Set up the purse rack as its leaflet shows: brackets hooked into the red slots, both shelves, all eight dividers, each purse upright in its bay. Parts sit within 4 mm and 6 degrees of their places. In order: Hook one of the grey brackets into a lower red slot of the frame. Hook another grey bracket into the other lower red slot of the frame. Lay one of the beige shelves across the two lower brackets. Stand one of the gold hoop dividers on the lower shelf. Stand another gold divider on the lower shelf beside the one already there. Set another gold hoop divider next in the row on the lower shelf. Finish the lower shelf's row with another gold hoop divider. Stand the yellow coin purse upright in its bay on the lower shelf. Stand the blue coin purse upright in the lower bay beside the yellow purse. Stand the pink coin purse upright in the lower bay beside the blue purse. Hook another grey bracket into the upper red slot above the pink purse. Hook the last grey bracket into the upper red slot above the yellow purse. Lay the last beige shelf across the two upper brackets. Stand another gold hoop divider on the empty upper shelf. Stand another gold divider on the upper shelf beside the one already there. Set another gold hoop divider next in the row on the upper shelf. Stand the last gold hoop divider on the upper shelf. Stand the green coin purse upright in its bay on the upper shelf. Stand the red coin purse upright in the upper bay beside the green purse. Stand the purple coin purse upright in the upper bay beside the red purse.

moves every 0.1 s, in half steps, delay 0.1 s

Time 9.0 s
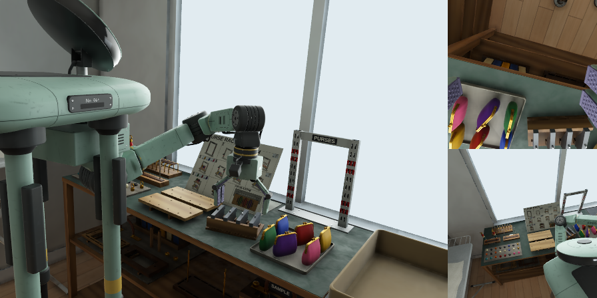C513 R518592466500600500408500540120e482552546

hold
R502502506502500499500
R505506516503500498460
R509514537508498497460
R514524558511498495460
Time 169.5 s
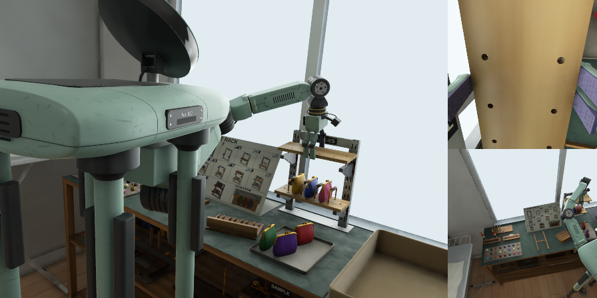C513 R592571562514598516440521423102e499543544

R500522504
R502518503
R501512502
hold
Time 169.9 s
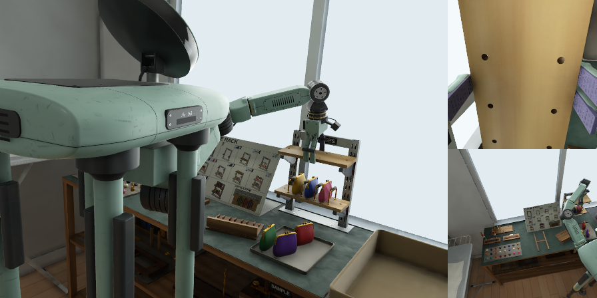C513 R592575562514597517440522423102e498544545

hold
hold
R500504500499500498510
R499504498499500498508
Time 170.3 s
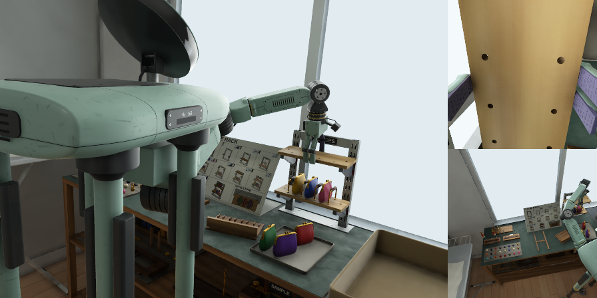C513 R592575562514598517440521423102e499544545

hold
hold
R501498502500500500500
hold
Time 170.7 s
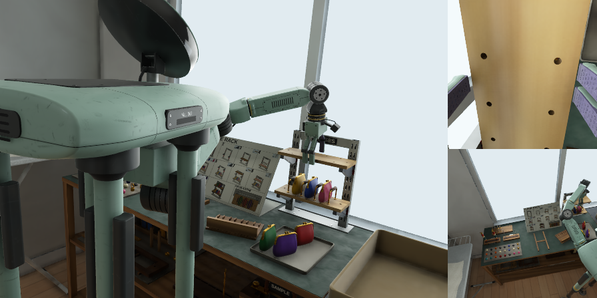C513 R592576561514598516440521423109e498545545

hold
R499494503
R498488501
R497478499
R495468496
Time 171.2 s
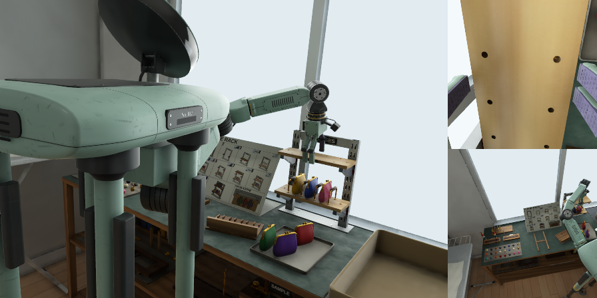C513 R592575561514598516440521423109e498544545

R490456492
R482448490500500500460
R464448492500498500460
R450454497500496500460
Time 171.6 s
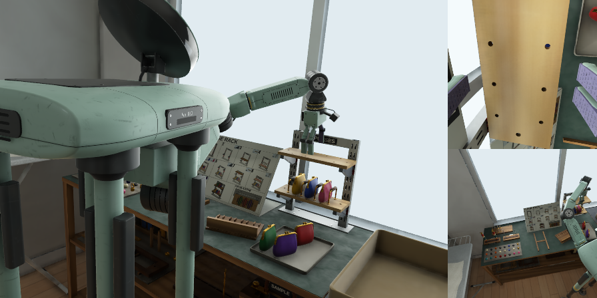C513 R589565560514598516440521423106e497541543

R441466500497496499460
R441478505497496499460
R454490506498496501460
R470494505500496500460
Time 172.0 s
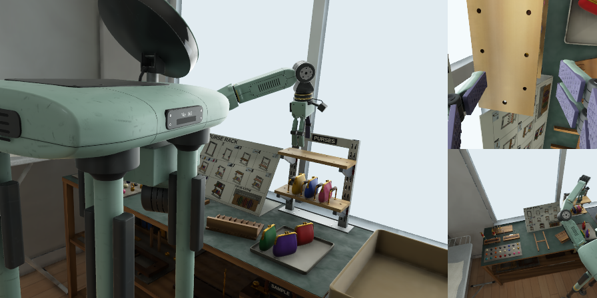C513 R578559560514598516442521421077e487537544

R487498501500498500460
R496500500498500501462
hold
hold
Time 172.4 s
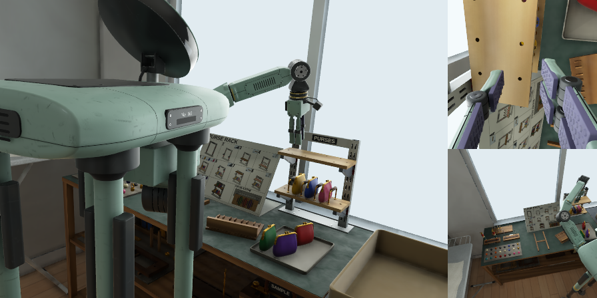C513 R574558560514598515443521420036e483536545

hold
hold
B500501500
B502505502
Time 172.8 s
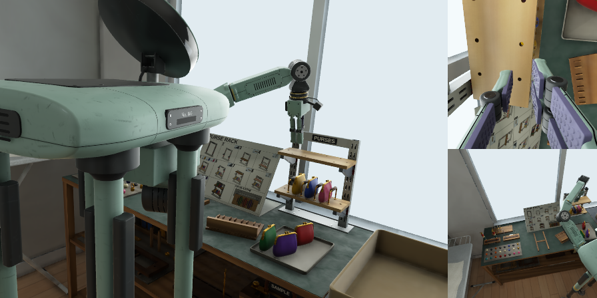C513 R574558560514598515443520420021e484536545

B504511505
B506517509
B507522511
B509527513
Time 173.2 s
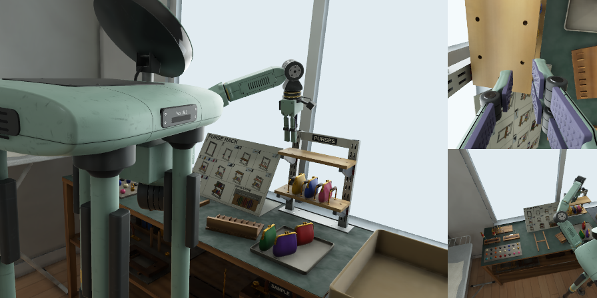C513 R567558567513598516445520419021e479536548

B510531515
B512535517
B512537518
B513541520
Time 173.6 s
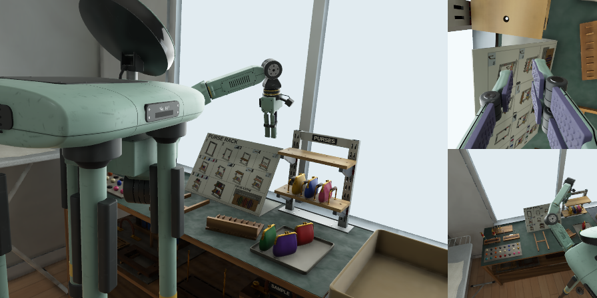C513 R552558580513598516448520417021e463536559

B514542520
B514543521
B514543521
B514541520
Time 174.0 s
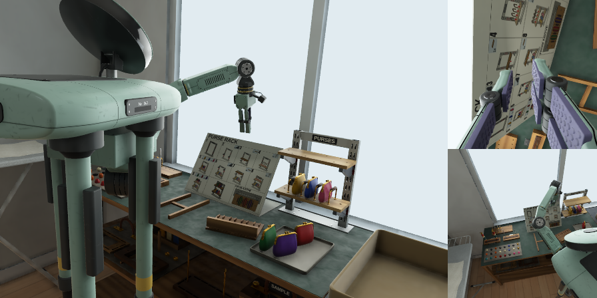C513 R528558599512598517453520414021e441536573

B513540519
B512537518
B511534517
B510531515
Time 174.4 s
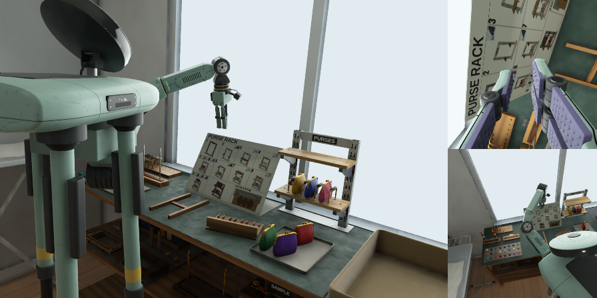C513 R502558618511598517459520411021e418536585

B509526512
B507521510
B505516508
B504511506
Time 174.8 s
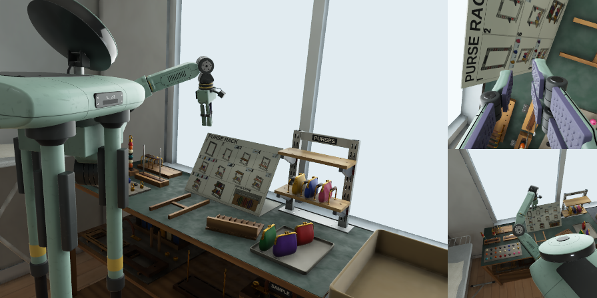C513 R488558627510598518462520410021e403536592

hold
hold
hold
hold
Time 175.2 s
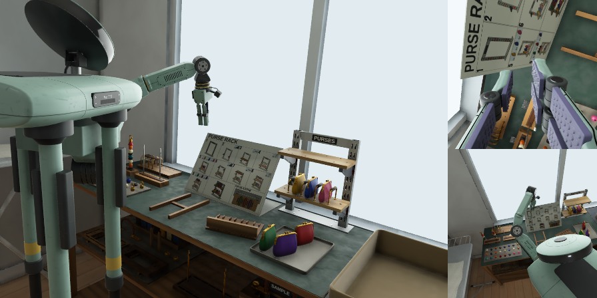C513 R484558630510598518462520410021e399536594

hold
hold
hold
R493506507500496500500
R485512517499492498500
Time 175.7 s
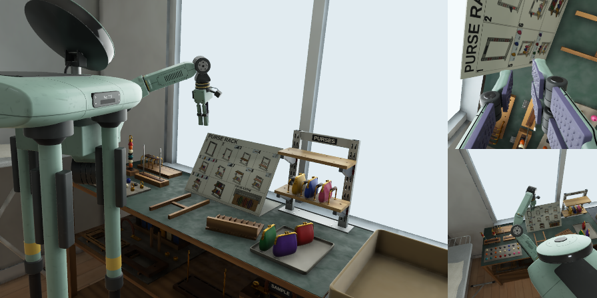C513 R484558630510598518463520410021e399536594

R470524531495486496500
R457534544494478494500
R445546559494472494500
R441550567494468494500
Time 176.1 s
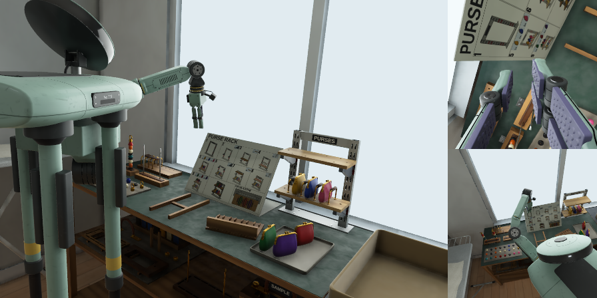C513 R476564637511598516475518405021e394539596

R436552570493466493500
R436552570495466492500
R436552570495466492500
R435554573495466492500
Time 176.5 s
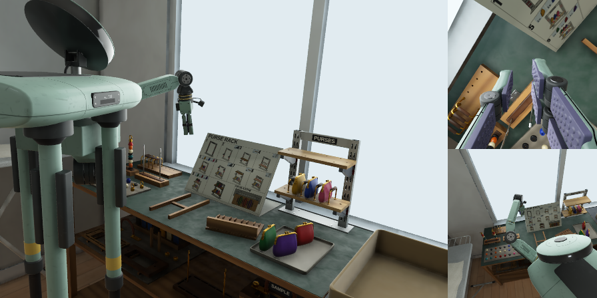C513 R463576652512598514501515401021e384546598

R437552572496466491500
R436552570496466491500
R436552570498466489500
R435552573498466489500
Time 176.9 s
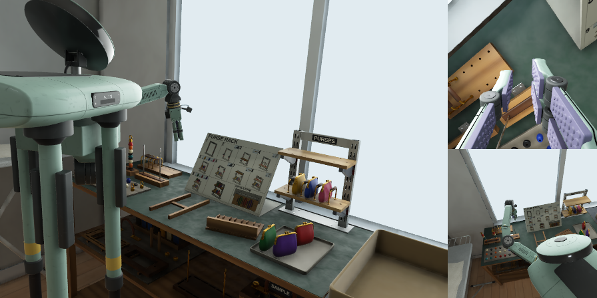C513 R449587667516598514527510404021e376553600

R437550572499466491500
R439550571499466491500
R437552572501466490500
R437552572501466490500
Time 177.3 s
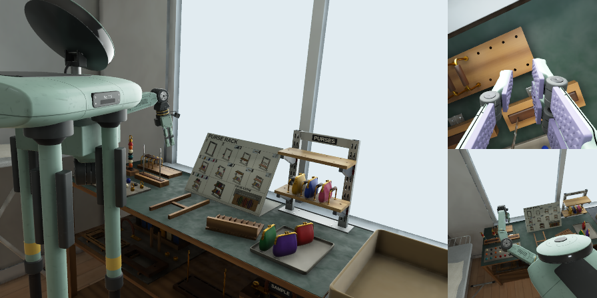C513 R436597681519597517548506412021e372560601

R437550572503466491500
R440550572503466491500
R447544565503470491500
R455536555503476493500
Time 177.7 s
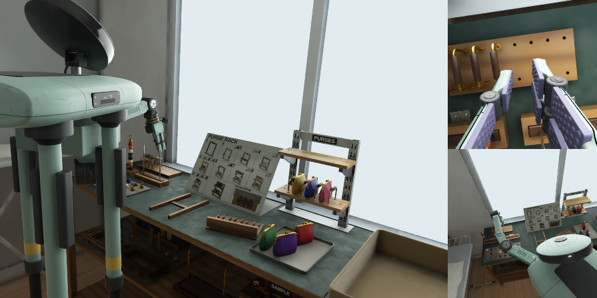C513 R422608696521595522569502428021e371567603

R466526539502482496500
R483514521503490498500
R492506510502494499500
hold
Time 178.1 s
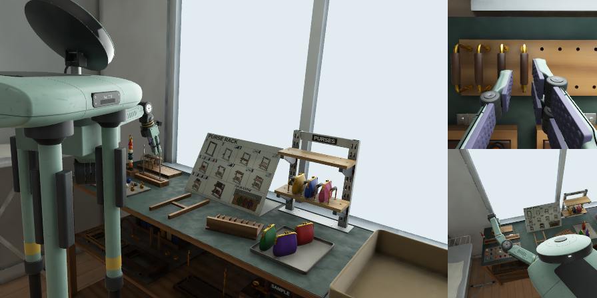C513 R414614705521594527578500438021e373571604

hold
hold
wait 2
R503498501
hold
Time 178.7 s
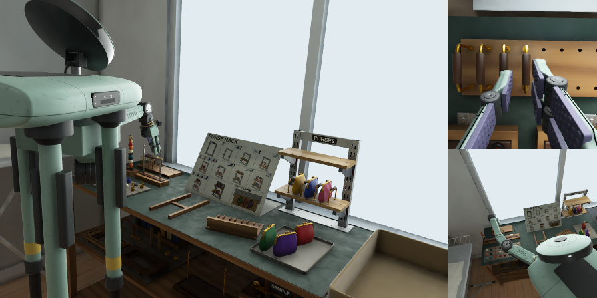C513 R414614705521594527579500439021e374571604

hold
hold
R504508502
R508518505500502500500
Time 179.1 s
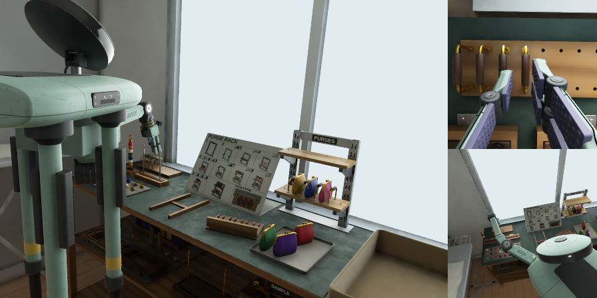C513 R415614706521594527579500439021e374571604

R510534505
R510544505
R508548502
R506544501
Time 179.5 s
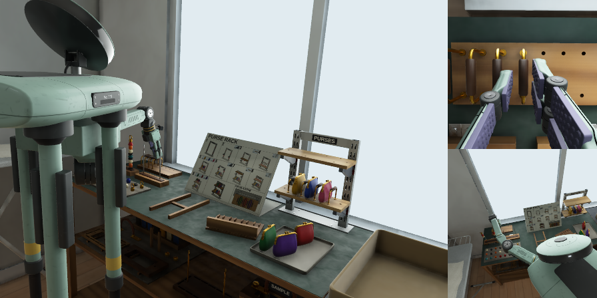C513 R417622707521594527578500438021e375574605

R500532500
R500518500
R500510500
hold
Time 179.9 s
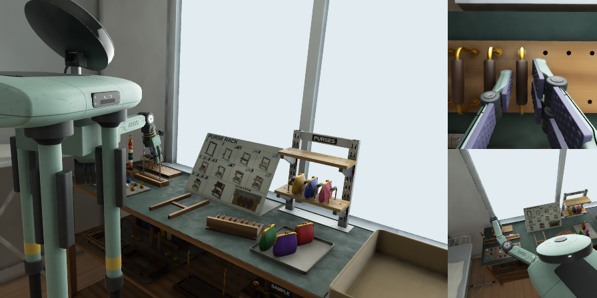C513 R417628707521594527578500438021e374578605

hold
R499498498500500500479
hold
R498500501
hold
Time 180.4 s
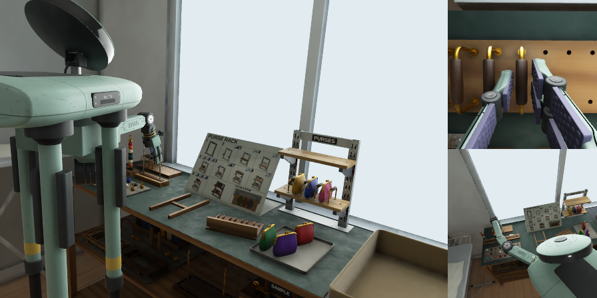C513 R417628706521594527578500438017e374578605

hold
hold
hold
hold
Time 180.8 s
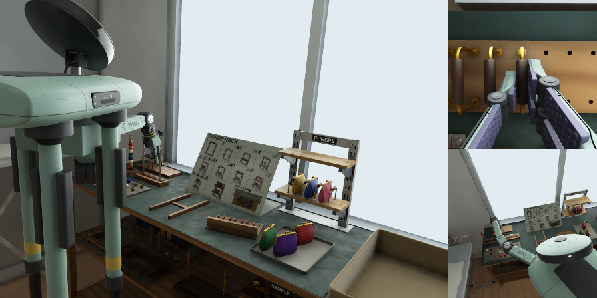C513 R417628707521594527578500438010e374578605

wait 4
R500502500
hold
hold
R500498500
R500494500
R500484500
R502472499
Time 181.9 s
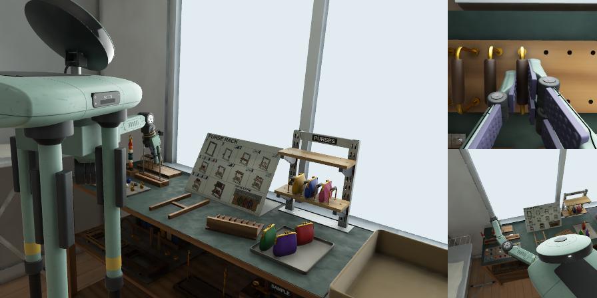C513 R417628707521594527578500438010e374578605

R502456496500498500500
R503440491500494500500
R503422479500488500500
R503412467500484500500
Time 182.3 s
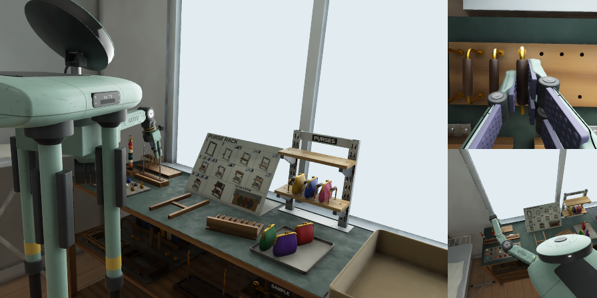C513 R417619706521594527580500439010e374573605

R505406456500480500500
R507404448500476500500
R506404444498476501500
R504406443497476499500
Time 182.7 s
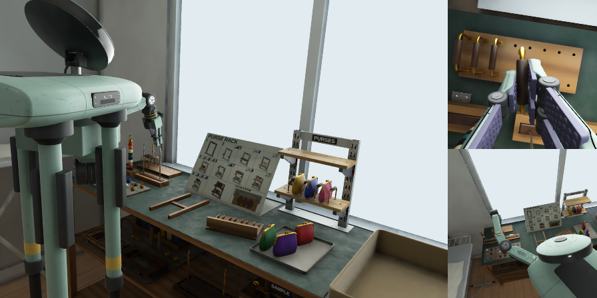C513 R418601698517594530587500450010e368561600

R503406438499474498500
R504406436499474498500e485460476
R504408436498474501500e492470481
R500412438498474501500e499474487
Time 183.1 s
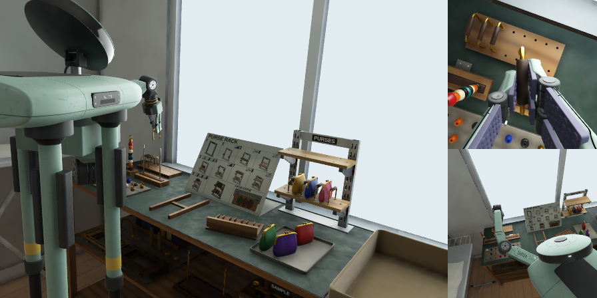C513 R420578684511594533595500469010e363550594

R502410437498476501500e504466483
R501412435497476499500
R501420440499476498500
R501432450500480500500
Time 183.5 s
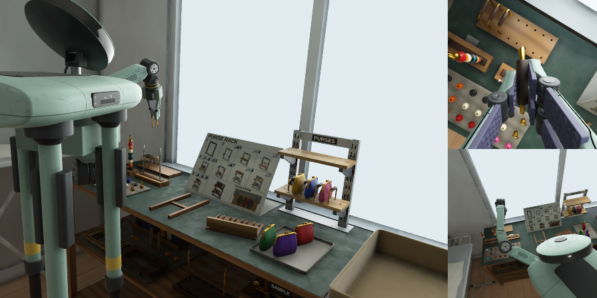C513 R420559670504594534599500487010e363542589

R500452464498486501500
R500470478498492501500
R499488491
hold
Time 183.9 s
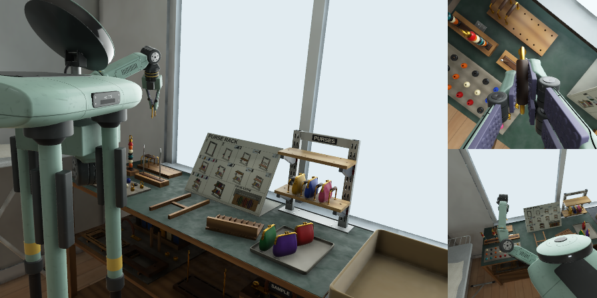C513 R420548661500594534600500499010e364535585

hold
hold
B500499498
B500498491
B500496481
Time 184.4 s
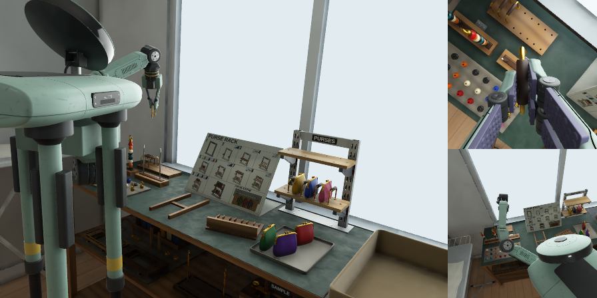C513 R420548661500594534600500499010e365535585

B500493471
B500491462
B500489452
B500487444
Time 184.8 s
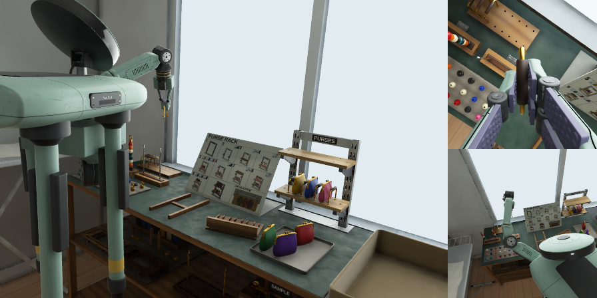C513 R438548657503594534600500491010e377535586

B499485438
B499484433
B499483427
B500483425
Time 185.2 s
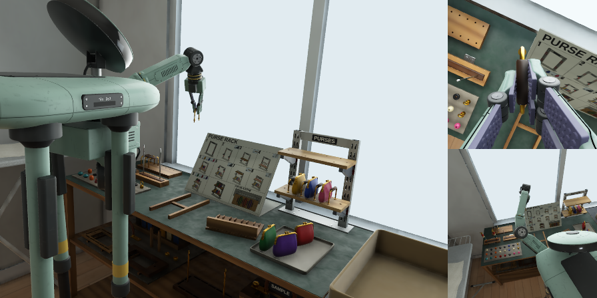C513 R479548643509594533596500472010e406535584

R500500500 B500482422
B499481421
B499481421
B499482424
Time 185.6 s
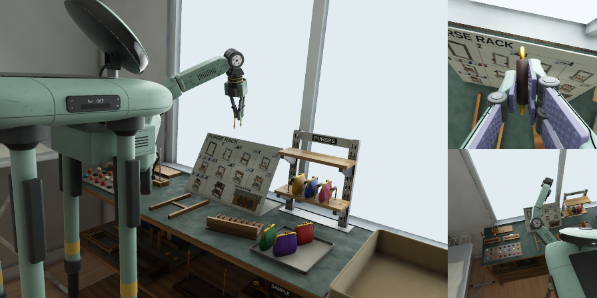C513 R520548619515594530589500454010e440535574

B499484428
B499485433
R500498500499500498500 B500485437
R500500500 B500487444
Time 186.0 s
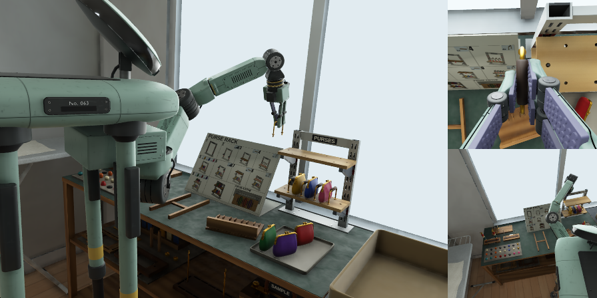C513 R558548583522594526576501435010e470535558

B500489452
B500491462
B500493470
B500495480
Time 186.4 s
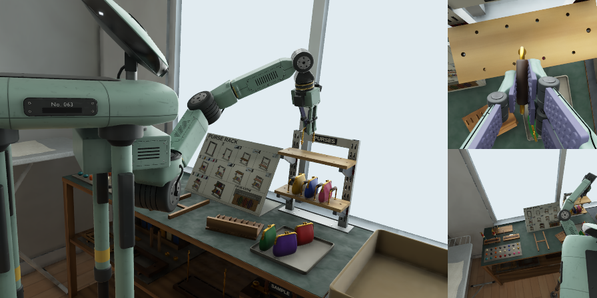C513 R580548553526594522565500424010e488535543

B500498491
hold
hold
hold
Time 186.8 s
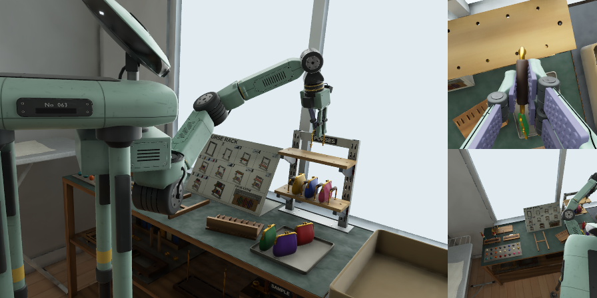C513 R586548543527594521561500421010e492535539

hold
R510498501500496500500
R523498502500492500500
R546500501500484500500
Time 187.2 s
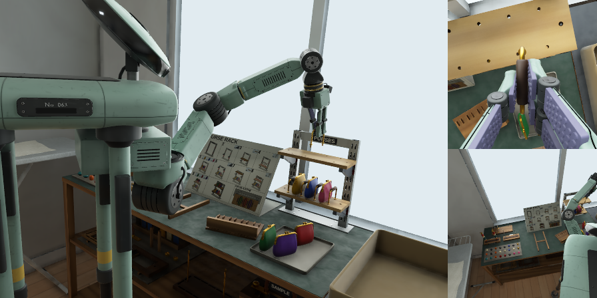C513 R587548543527594521562500422010e492535539

R564504504502478499500
R571510507502476499500
R566516507502476499500
R547516506502482499500
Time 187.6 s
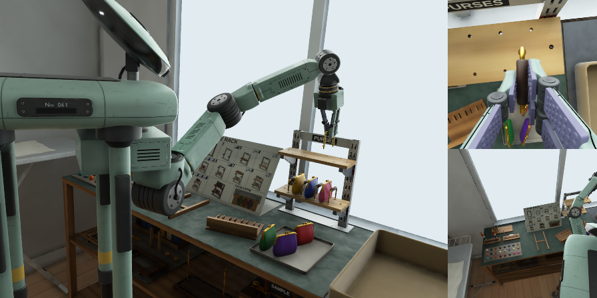C513 R597549544524594524571500430010e506535531

R528514503502488499500
R512508504
hold
hold
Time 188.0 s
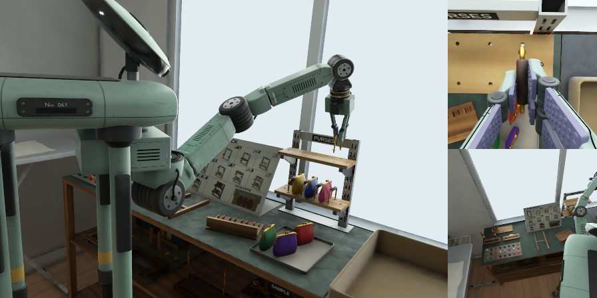C513 R606552545521594527579500439010e513537526

hold
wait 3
R501498502
hold
R500500500
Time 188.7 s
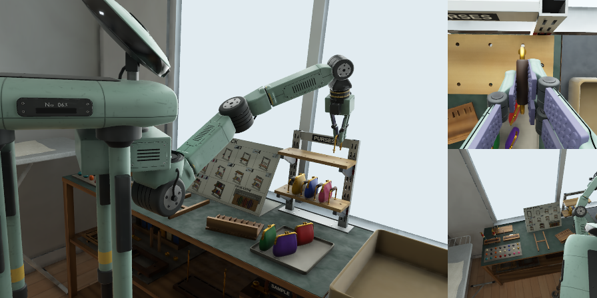C513 R606552545521594527579500439010e513537526

hold
hold
R501504502
R503510505502500499500
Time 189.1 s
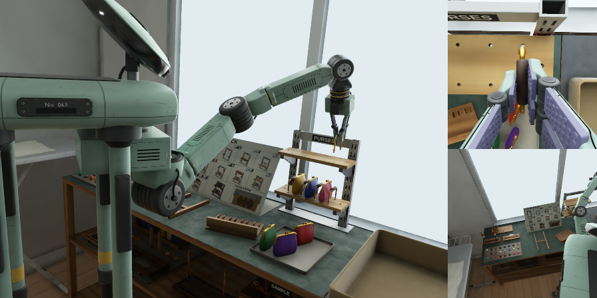C513 R606552546521594527579500439010e513537526

R508520509
R510526512501502497500
R509528511
R506524506
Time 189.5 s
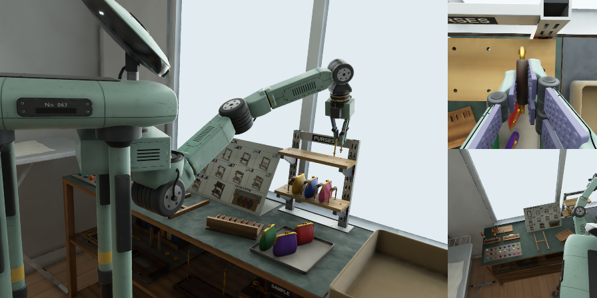C513 R607556547522594527579500438010e513538528

R504522502
R501520502
R501518502
R500516500
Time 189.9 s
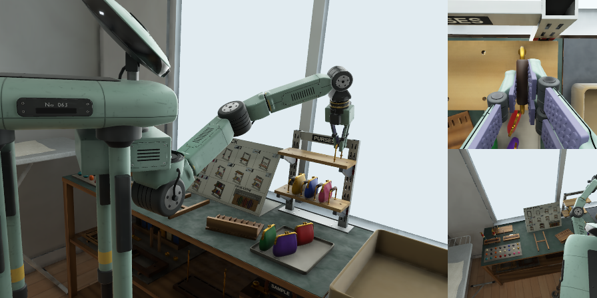C513 R608560548522594527578499438010e512541530

R500512500
R500508500
hold
hold
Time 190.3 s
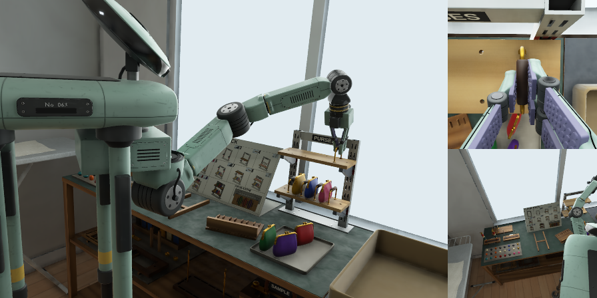C513 R608563548523593527578499438010e511542532

R500504500500500500511
hold
R501502502
hold
